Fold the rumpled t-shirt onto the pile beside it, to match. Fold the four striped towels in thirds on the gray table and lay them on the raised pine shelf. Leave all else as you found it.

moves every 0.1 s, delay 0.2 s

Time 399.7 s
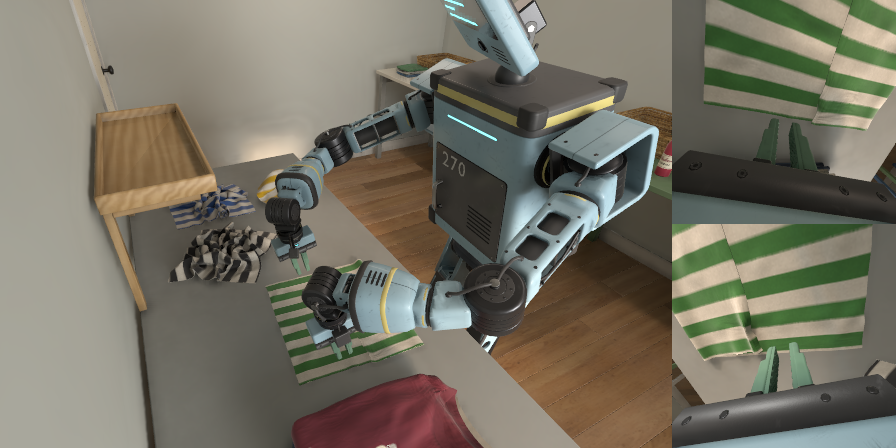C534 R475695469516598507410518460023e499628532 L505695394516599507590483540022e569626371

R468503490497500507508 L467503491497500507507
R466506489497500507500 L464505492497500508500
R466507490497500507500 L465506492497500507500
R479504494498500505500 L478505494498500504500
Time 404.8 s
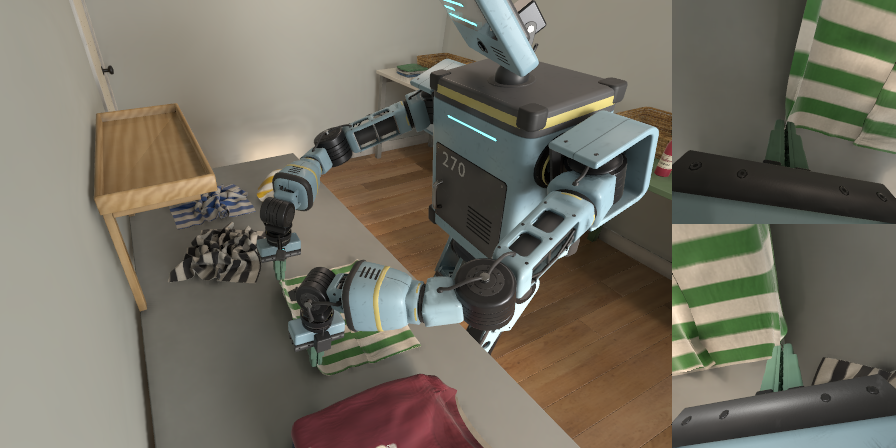C534 R463695465493600497409493460002e499627536 L494695391493600497591507540002e569626369

R533475513498500505500 L533475512498500505500
R534481513498500505500 L534481513498499505500
R535487514497500505500e503496527 L535486513498499505500e521495482
R535492514497500505500 L536492513498500505500e520497484
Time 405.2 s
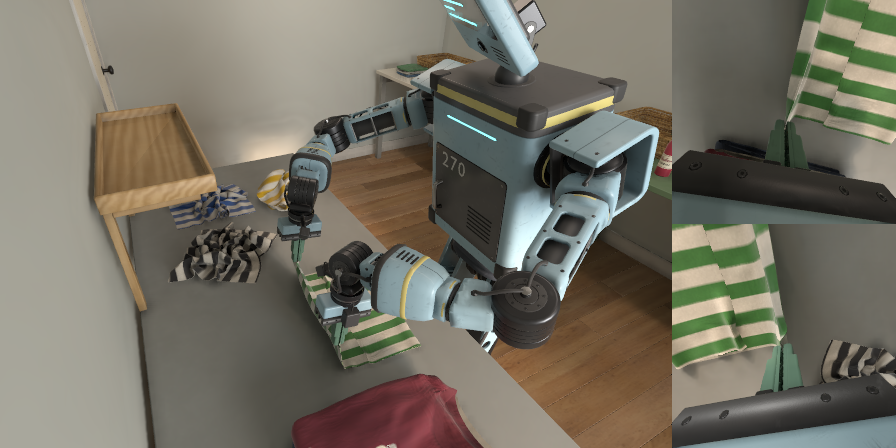C534 R476684471485599494410483460002e499624550 L507684396485599493590516540002e580623359

R536495514497500506500 L536495514497500506500e520500487
R537502515498500506500 L537503514497500506500
R538509515497500506500 L537510515497500506500
R536518514497500506500 L536518514498500506500
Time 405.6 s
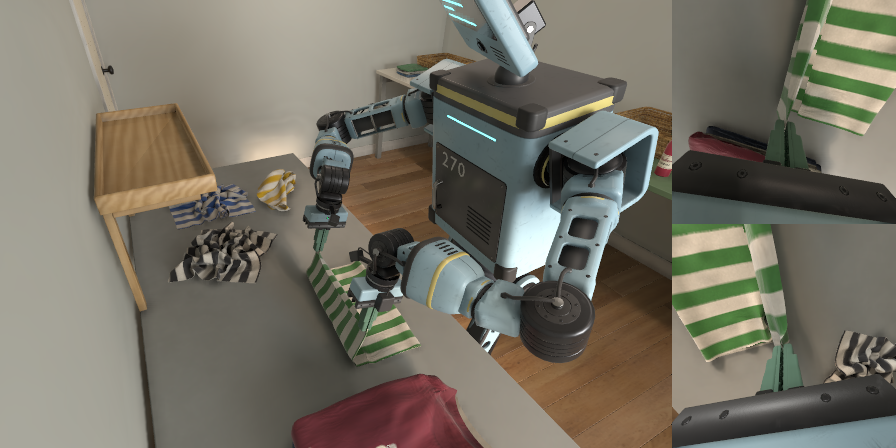C534 R492682477476596489412473461002e501625559 L523682402476597489588526539002e589623353

R532520513497500506500 L532520512498500506500
R527519511498500505500 L527520510498500505500
R523518509498500504500 L523518509498500505500
R520517507498500504500 L519517507498500505500
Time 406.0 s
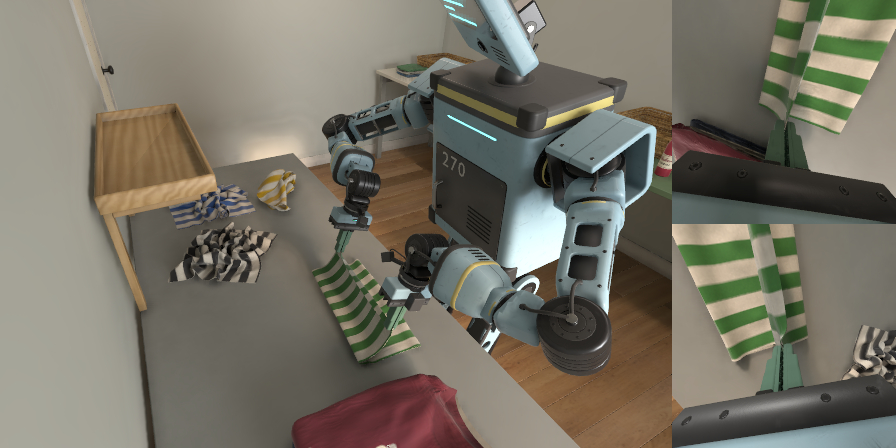C534 R506689483467593485414464462002e506631565 L537690408468594486586535538002e596630352

R517516506498500504500 L517517506498500504500
R513516505499500504500 L513517505498500504500
R509515504499500504500 L509515504498500504500
R505510502 L505509502
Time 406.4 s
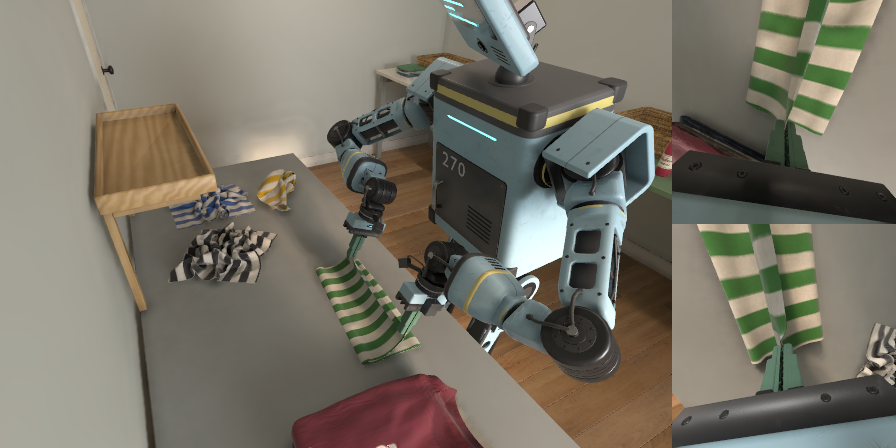C534 R513697486462591483417458463002e510637567 L544697411462591483583542537002e600635353

hold
hold
hold
hold
R503506501 L504508501
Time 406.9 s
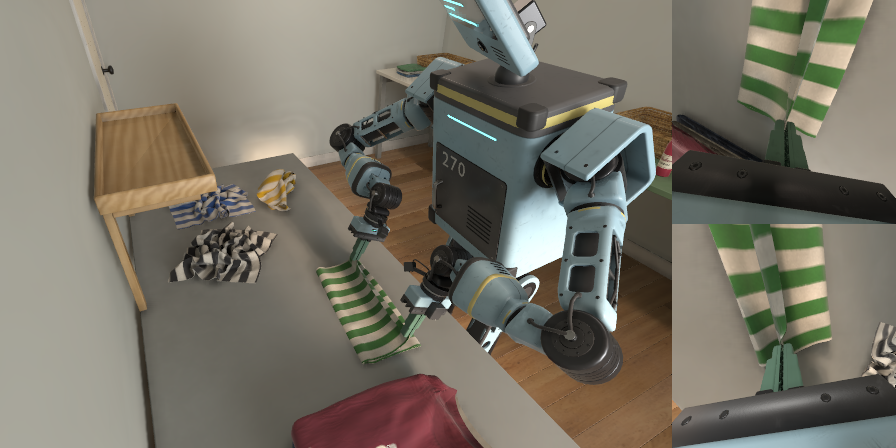C534 R514699486460590482418456464002e511639567 L545699411460590482582544537002e601637354

R506511502 L508515503e503505502
R507512502499500501500 L509514503e503505502
R506509502499500500510 L507509502500500501510e503504501
R505505502500500499507 L505506502500500499507
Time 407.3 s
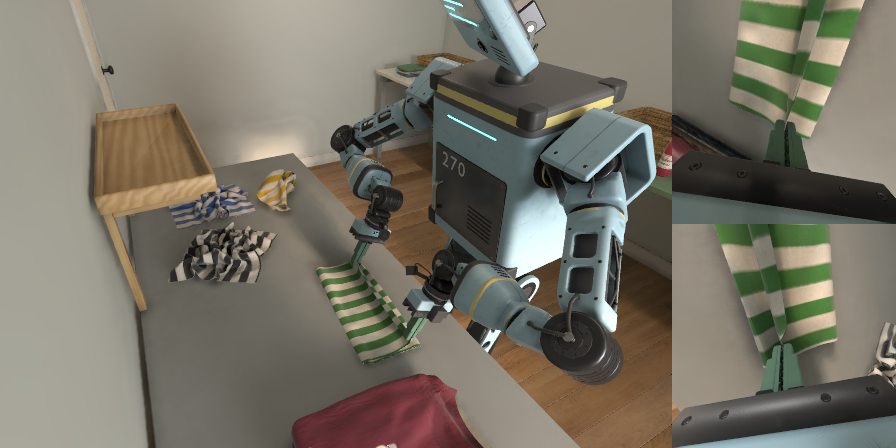C534 R516703487460590482418456464002e512640568 L548703412460590482582544537002e602638355

R503502501501500498504 L503503501500500498506
R502501500501500498500e497497498 L502501501501500498500
R502501501501500498500 L503501501501500498500
R505501502502500496500 L505501502502500496500
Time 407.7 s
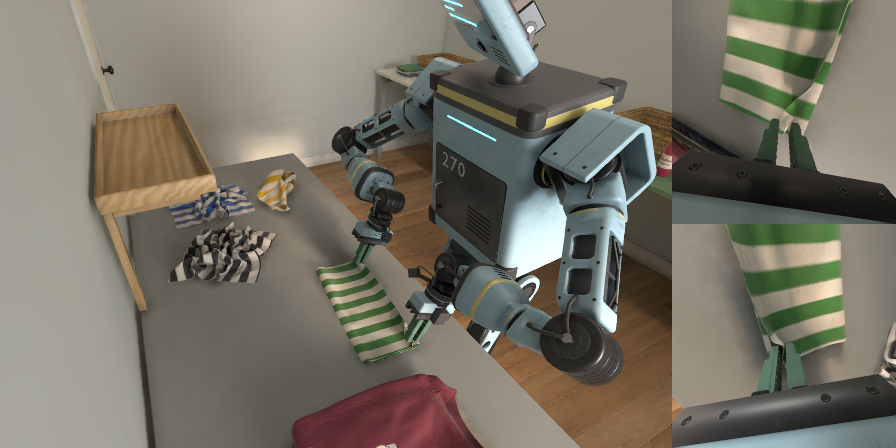C534 R517704487462591483417458464016e512641567 L549705413462591483583542537016e603639355

R508501504503500493500 L507501504503501493500
R510501504503500492500 L510501505503501492500
R512501505503500493500 L512501505503500492500
R513501506504499493500 L514501505503500493500
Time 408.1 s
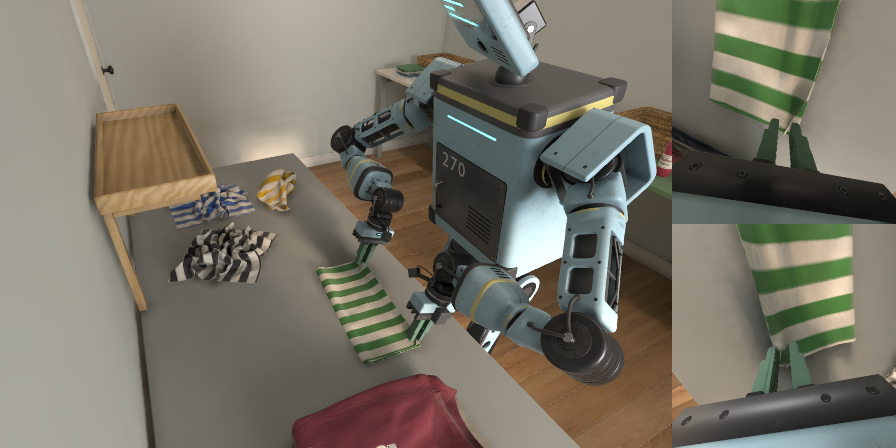C534 R520705489469594486414466462016e512640567 L552706414469594486586533538016e602638354

R513501506504499492500 L513501505503500493500
R510501504503500492500 L510501504503500492500
R508500503503500492504 L507499503504500492504
R505493503504500492500 L505492502504500492500
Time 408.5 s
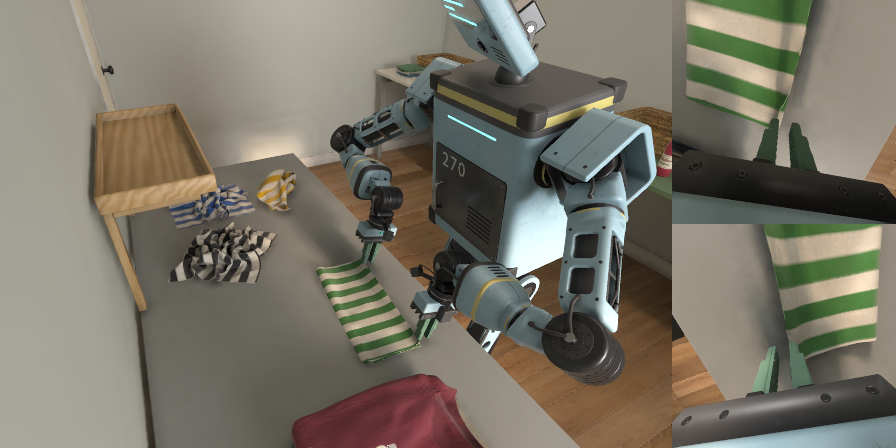C534 R526705491480598491411478460016e511640567 L558706416480598491589522539016e602638354

R502485501504500492508 L503485501503500492512
R499485500503500494500 L500485500503500493500
R497489499502500495507 L498489499502500495507
R495492498502500495500 L494492497502500496500
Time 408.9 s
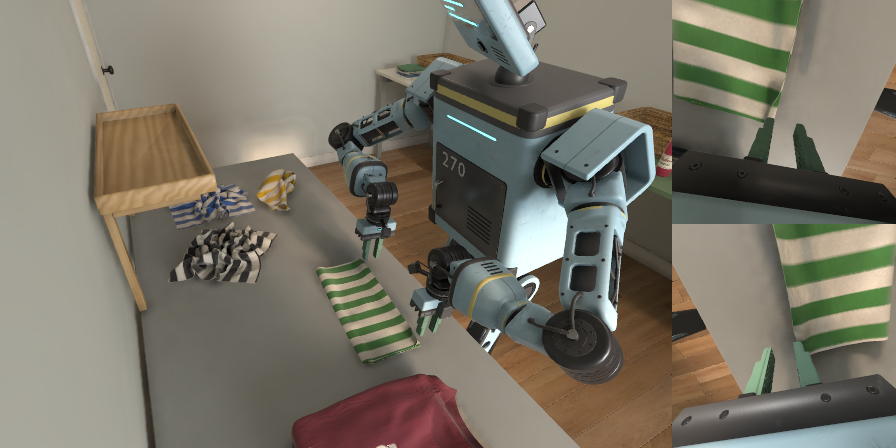C534 R527700491491599496409490460027e509637566 L559701417491600496591510540028e601635353

R491493497502500496508 L491493496502500495507
R488495495502500496500 L488494495502500495500
R487496494502500496500 L487496495501500496500
R492498496 L492498497501500498500
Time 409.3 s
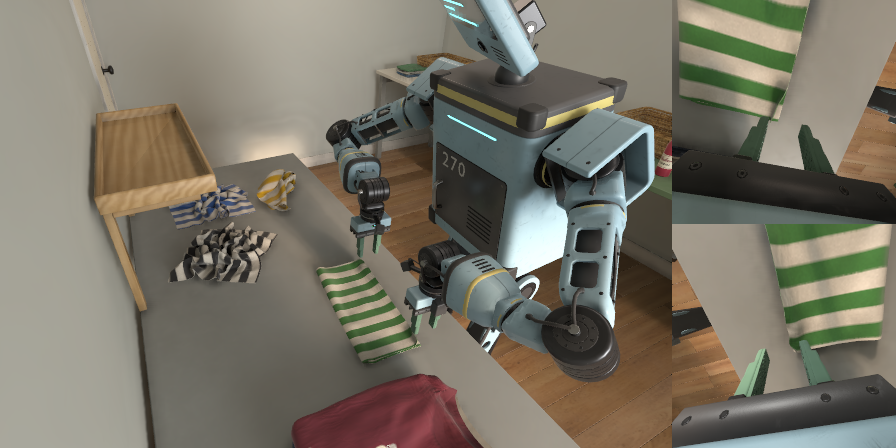C534 R523697490497600499409497459042e507634565 L555698415498600499592502540042e598632353

L497500499
hold
hold
R502505491500500501496 L496505512499500501497
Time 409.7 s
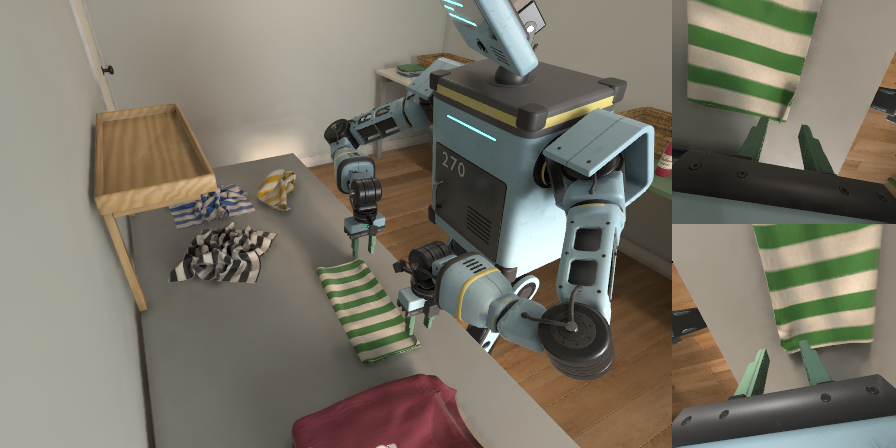C534 R521696489499600500409499459042e506634564 L553698415500600500592500540042e597632353

R505510482499500502493 L492510523499500502493
R505513481499500502500 L492512523499500502500
R503512487499501502500 L494511516498500502500
R502511493 L497511509499500502500e493505507
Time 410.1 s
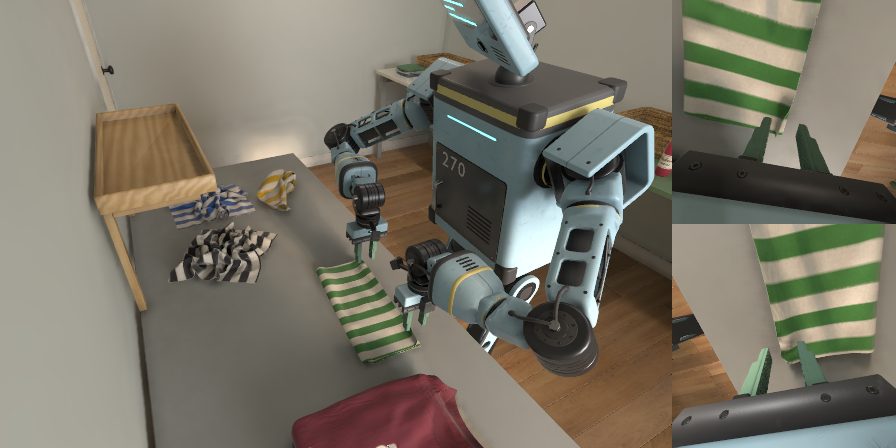C534 R523700483497600499409497459035e507637558 L550701421498600499592503540035e592636358

R501511498 L499511503
R501511500e500501499 L499511500
R500511500 L501511500
R500510499 L500510499
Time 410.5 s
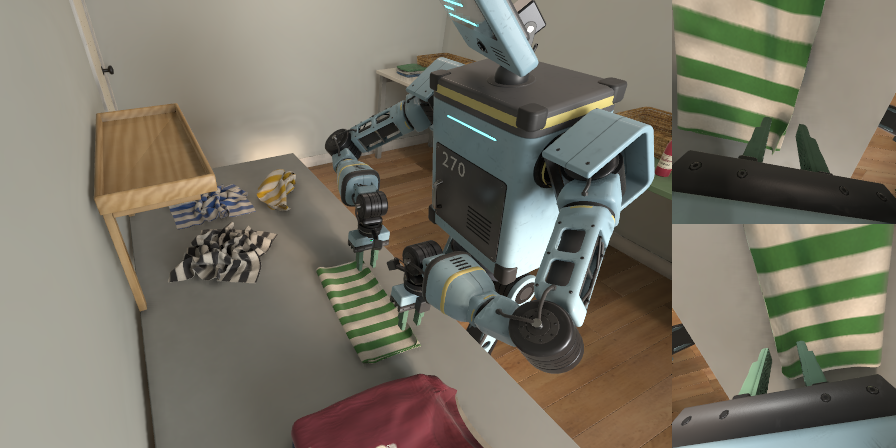C534 R523705482496600498408496460035e507639556 L550706424496600498591505540035e590638360

R500510500 L500509500
L500506500
hold
R500500500 L500501500
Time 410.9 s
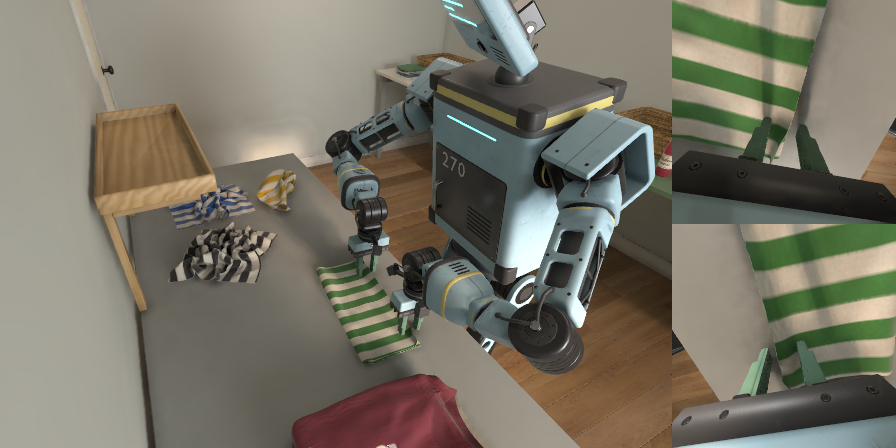C534 R523709482496600498408496460035e508641556 L550709424496600498592505540035e591640361

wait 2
R500502500 L500502500
R500503500 L500504500
hold
R500502500
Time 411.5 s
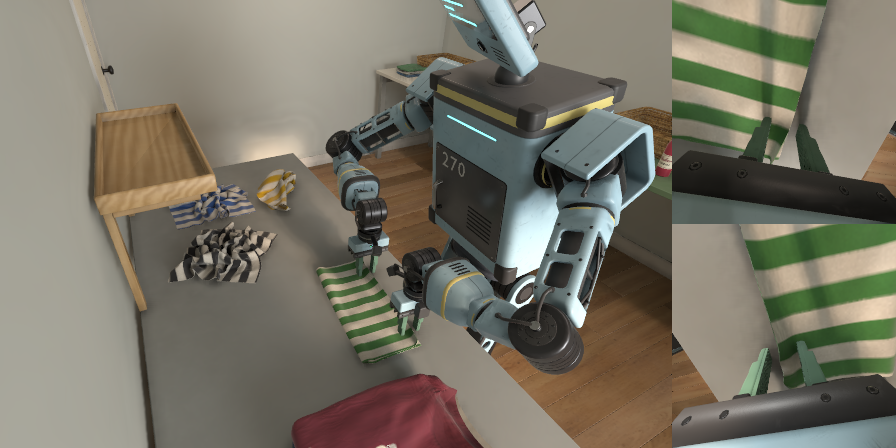C534 R523709482496600498408496460035e508641556 L550709424496600498591505540035e591640361

hold
hold
R500502500500500500495 L500503499500500499496
R499503500500500500490 L499502499500500499490
R499503499
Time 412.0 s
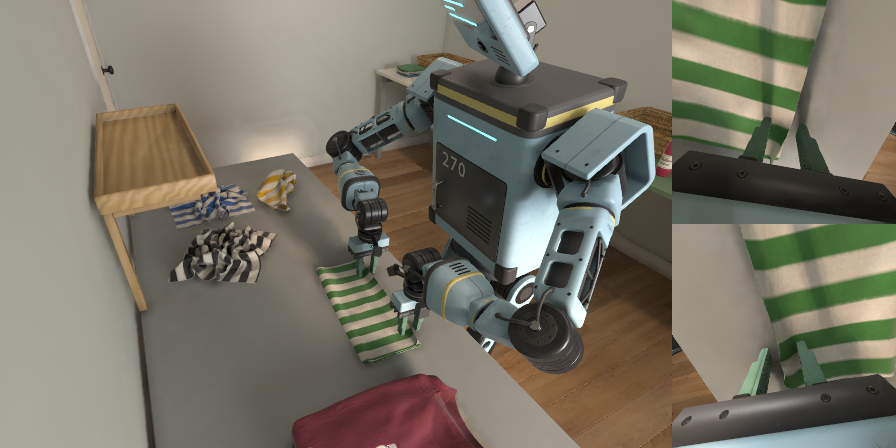C534 R523709482496600498408495460033e508641556 L550709424495600498591505540031e591640361

R499503500500500499495 L500503500500500499493
L499503499
R499503500501500499492 L499503499501500500495
R498503500 L499503499
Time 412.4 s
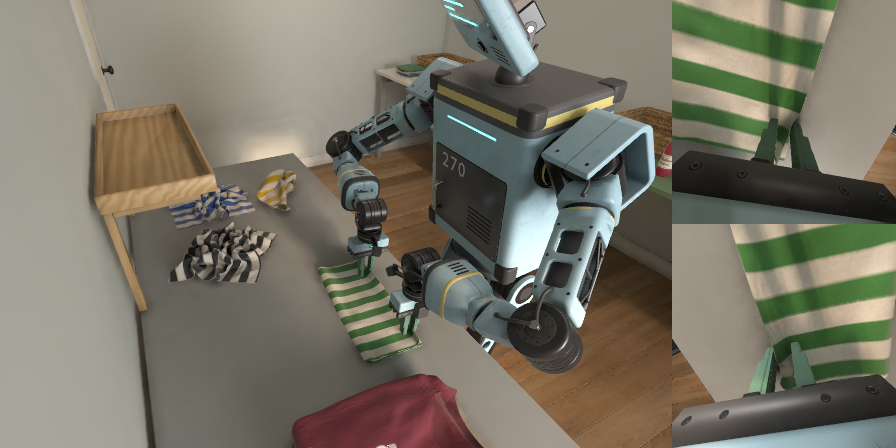C534 R523709481496600497408495460020e508641556 L549709423496600497591505540018e590640361

R497503500500500500495 L499503499500500499496
R497503500500500500500
R498503500500500500496 L499503499500500499497
R498503500
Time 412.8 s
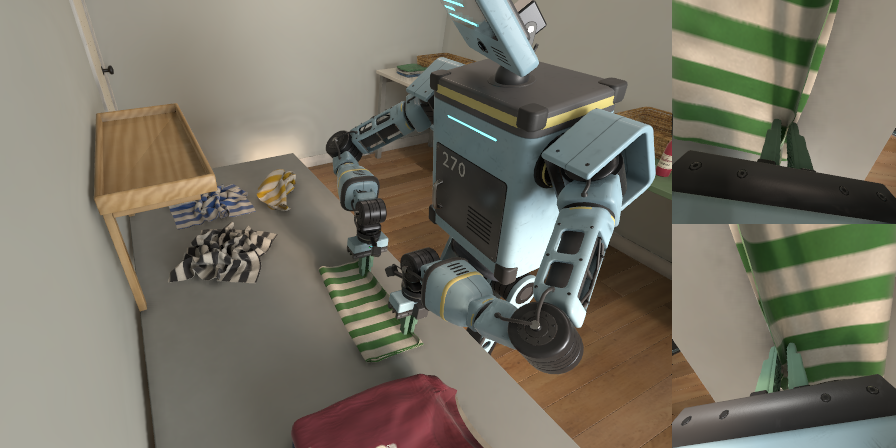C534 R522709481496600498409496460010e508641556 L549709423496600498591505540010e590640361

R498503500501500500503
R497503500501500500495
L498503498
hold
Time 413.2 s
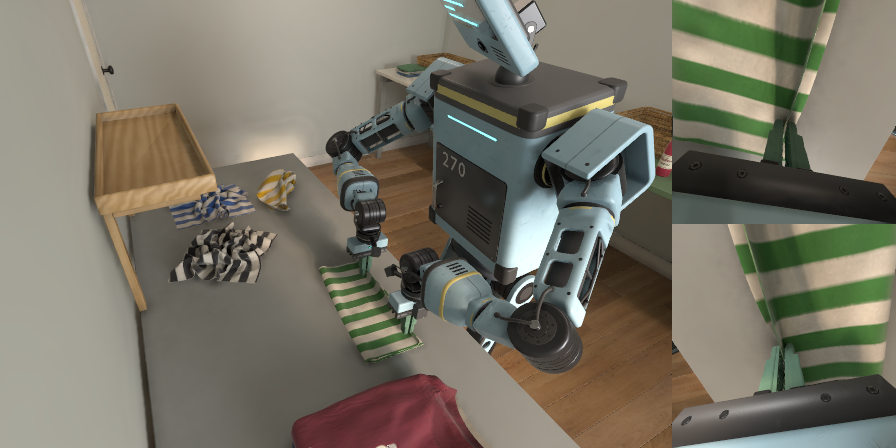C534 R522709481496600498409496459005e508641555 L548709423496600498591504540005e590640361

L499503499
hold
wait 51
R498496501 L498496498
R496489500500500501500 L497488498499500501500
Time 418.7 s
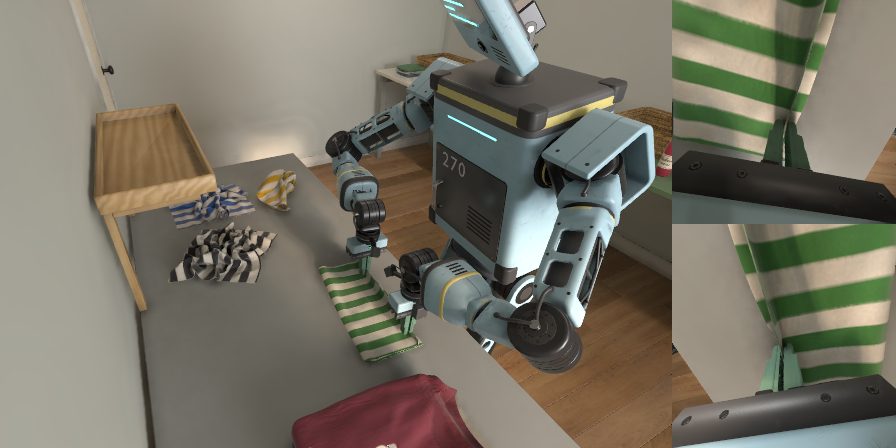C534 R522709481496600498409496459003e508640555 L548709423496600498591504540005e590639361

R495484499 L495483498499500502495
R496482498499500501500 L496482498
R496482498 L497483498500500501500
R497484499 L497484499
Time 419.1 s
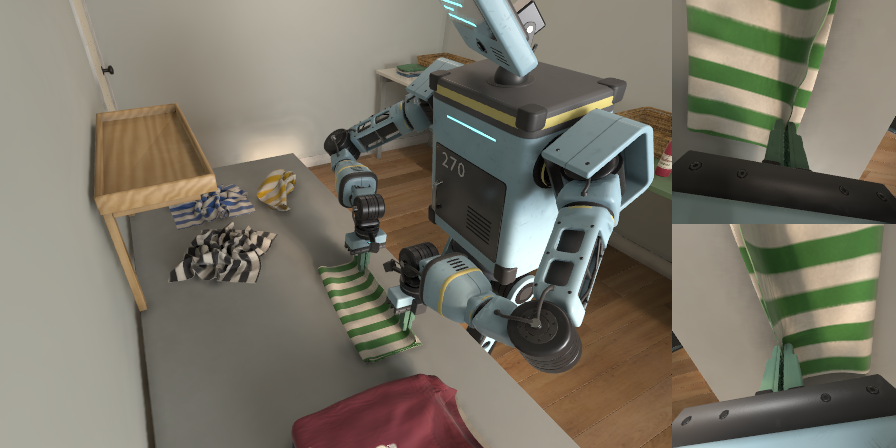C534 R520703480495600498409494459003e506638556 L547703422495600497591506540002e590637359

R498491499500501501500 L498490499
R499497500
R501500500500500500500
hold
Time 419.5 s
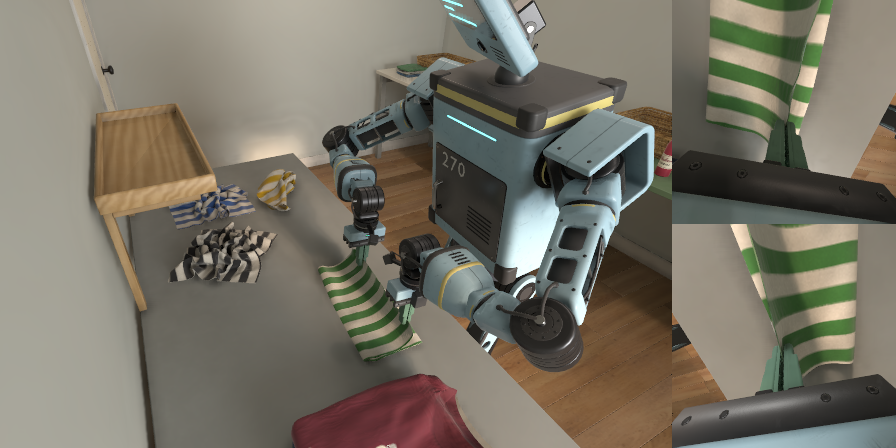C534 R519698480494600497408493460003e505636556 L546698422494600497591507540002e589635359

hold
L501510501499500502500
L503518502498500504511
R500501500 L505515502
L504507502500500501519
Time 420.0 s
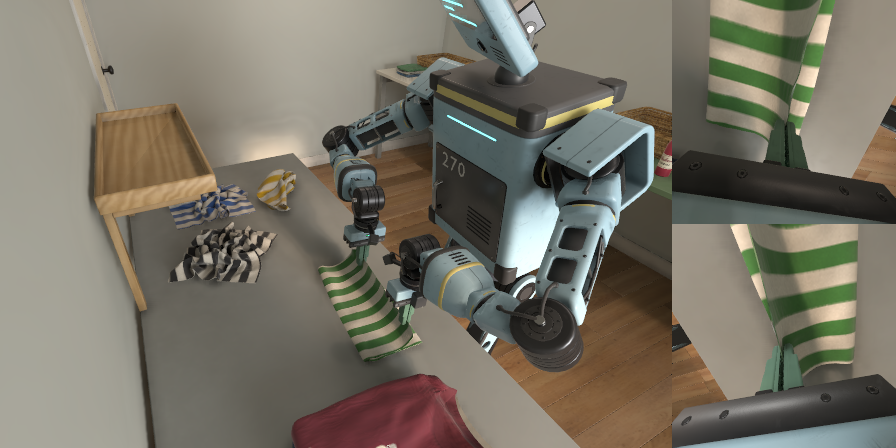C534 R519698480494600497409493460003e505636556 L546701422492600496591509540002e590637359

L504503502500500501500
L505502502500500501513
L505501502
L504501502
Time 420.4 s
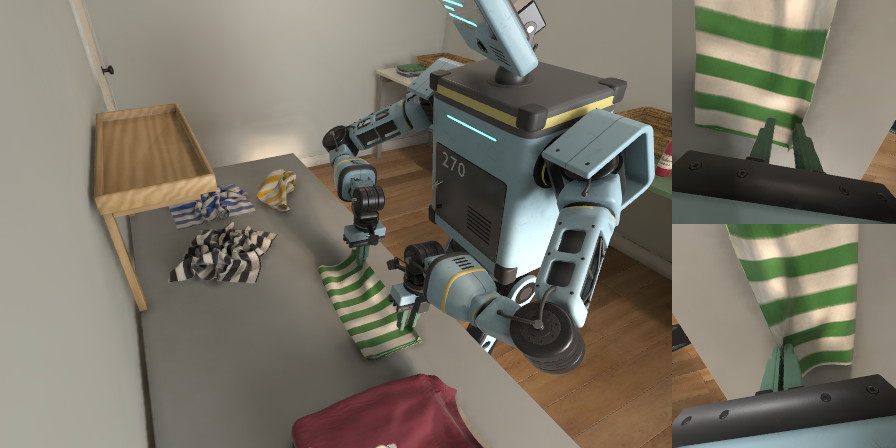C534 R519698480494600497409493460003e505636556 L548704423490599495591511540032e591638360

hold
hold
hold
L504502502
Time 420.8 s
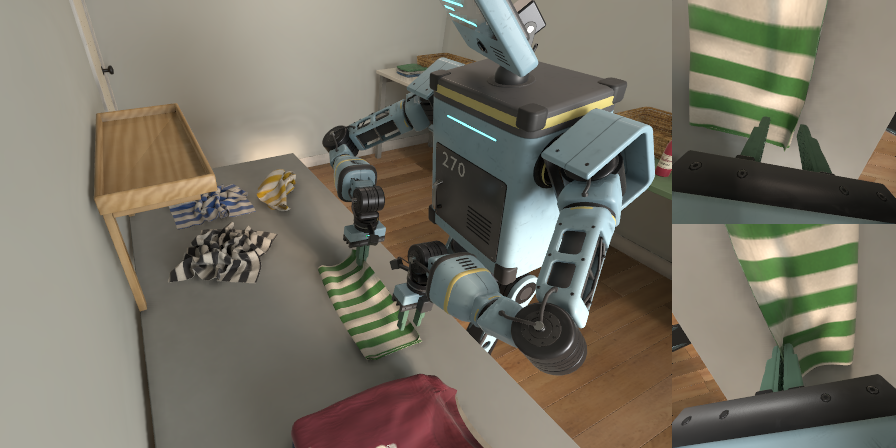C534 R519699480494600497409493460003e505636556 L549705423489599495591512540038e592639360

L508504503
L506506502
L502507501
L500510500
L500511500
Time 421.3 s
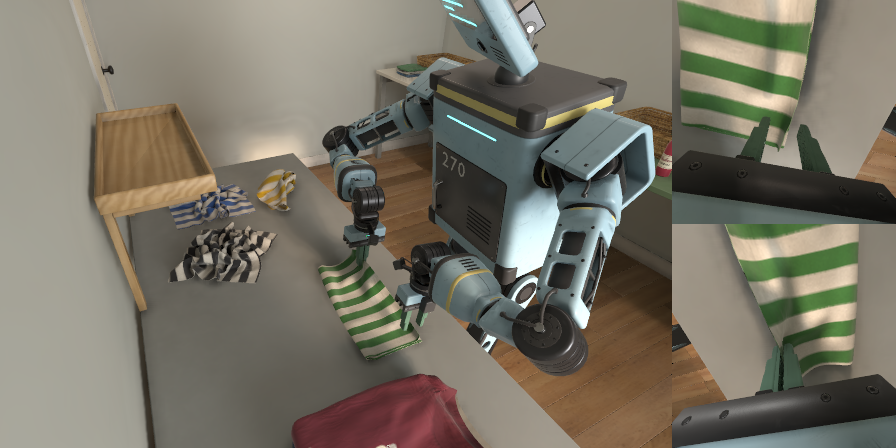C534 R519699480494600497409493460003e505636556 L551706424489599495591512540038e593640360

L500508500
hold
hold
L500503500500500500496
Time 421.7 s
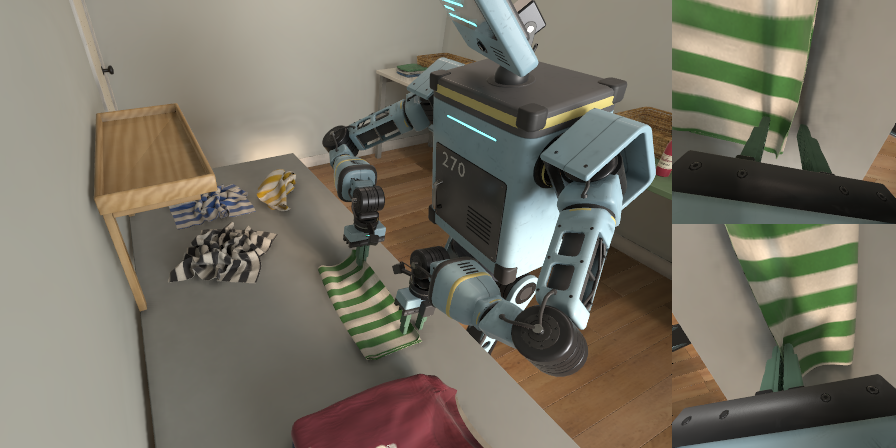C534 R519698480494600497409493460003e505636556 L551709424490599495591511540038e593641361

L499503500500500500490
L498503499
L494502497500500502494
hold
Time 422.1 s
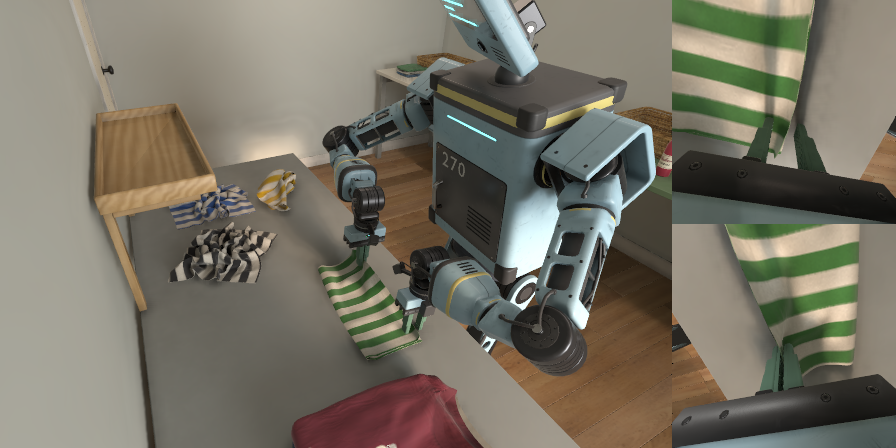C534 R520699480494600497409493460003e505636556 L552709425491600496591510540029e593641361

L495502498499500501493
L496502498
L496502498500500501492
L497502498500500501492e498497499
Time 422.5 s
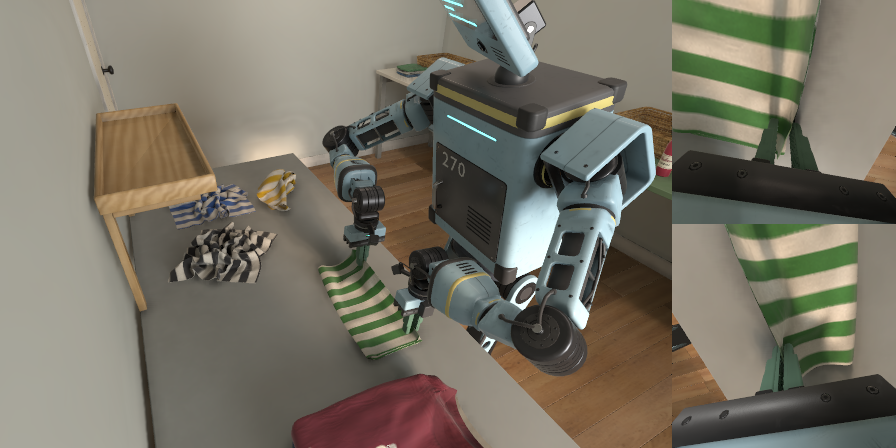C534 R519698480494600497409493460003e505636556 L550709424490599495591511540017e592641361

L498502499500500500497
hold
L499502499500500500504
L499502499500500500495
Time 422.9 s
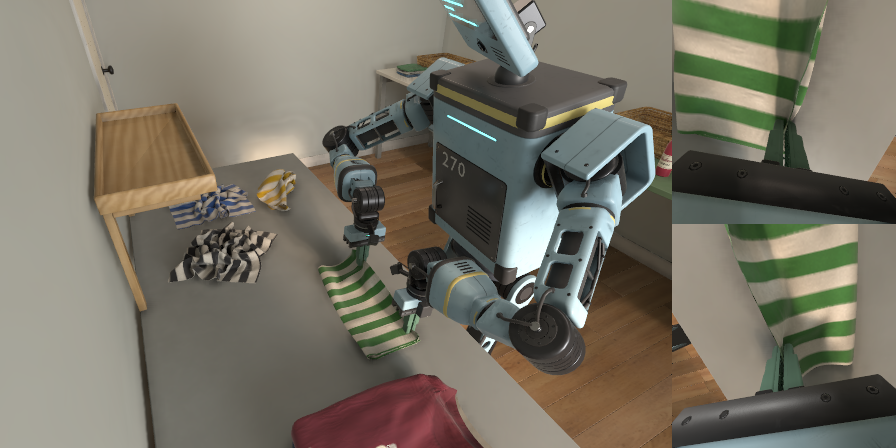C534 R519699480494600497409493460003e505636556 L549709424490599495591511540004e591640361

hold
hold
L500502499
hold
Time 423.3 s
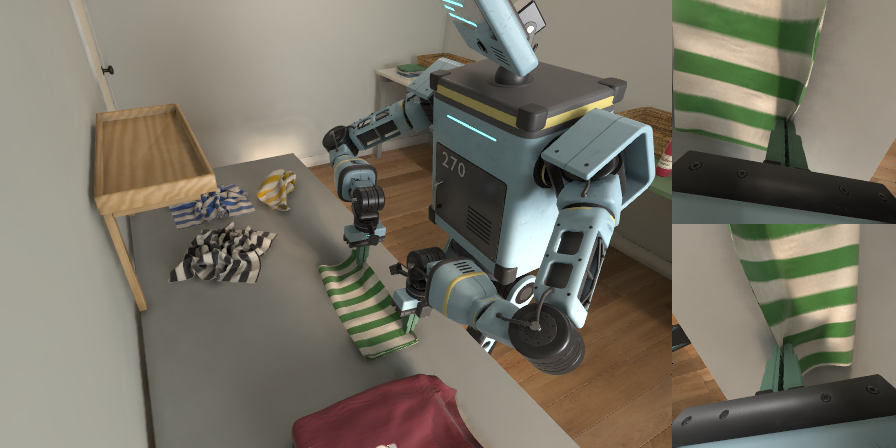C534 R519699480494600497409493460003e505636556 L549709424489599495591512539002e591640361

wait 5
L500497499500499498510
L500491500501499497514
R500498500 L499489501501500498500
R500496500499500501500 L500491501501500498511
R500494499 L500493501
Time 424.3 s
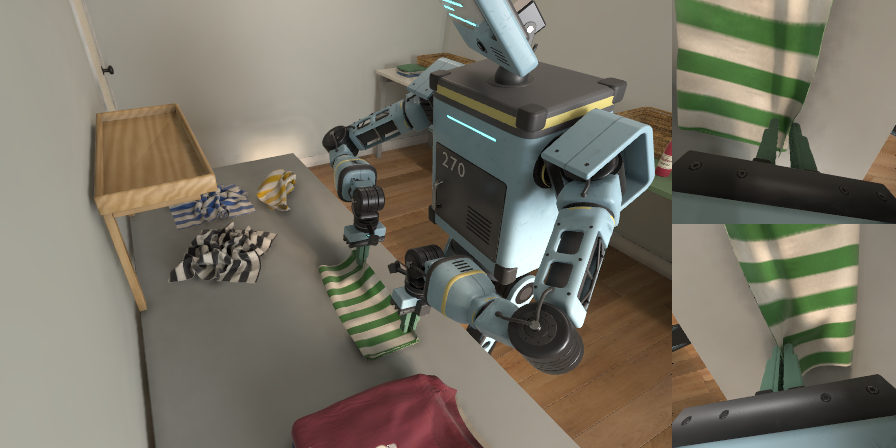C534 R519698480494600497409493460003e505636556 L549706424492600496591509540016e591639360

R500492499500500501500 L500494501500500499511
R500489499500500501500 L500495501
R500487499 L500496501501500499510
R500484499500500501500 L500497501
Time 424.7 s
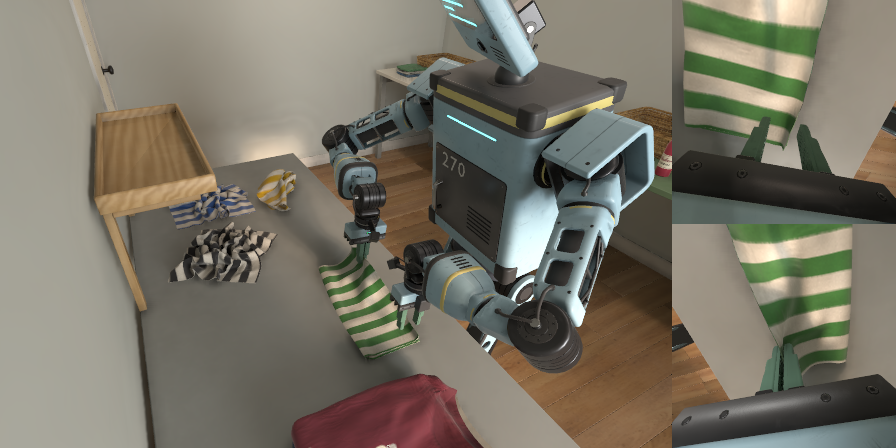C534 R519695479492600496409491460003e505635555 L549704424494600496591507540038e590638360

R500483499 L500498500501500499500
R500489499500499501500 L501500500500500499500
hold
L500500501
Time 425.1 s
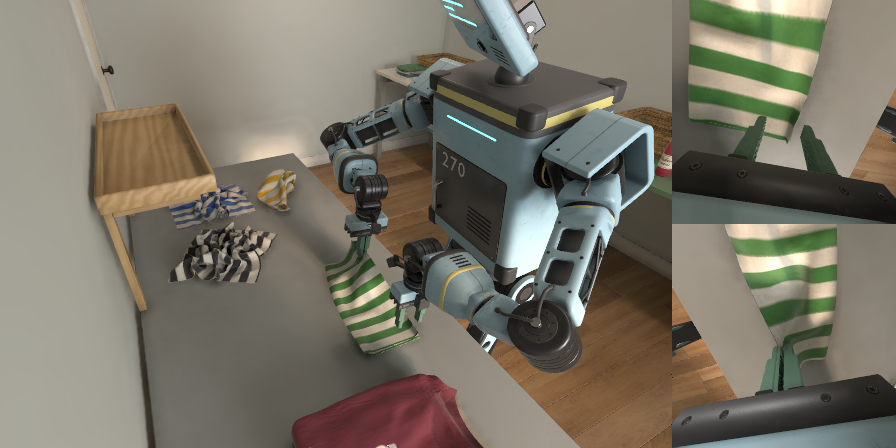C534 R519688479491599496409490460003e503633555 L549703424495600498591506540048e590637360

hold
L500500500
hold
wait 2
L500500502
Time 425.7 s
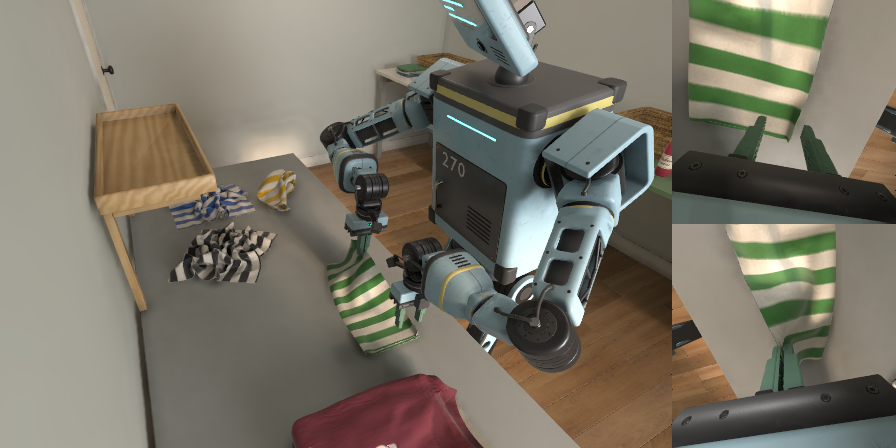C534 R519689479491599496409490459003e503633555 L549703424495600497591506540048e589638360

L498500510
L496501519
L496501520
L498503514501501500500
L499506507
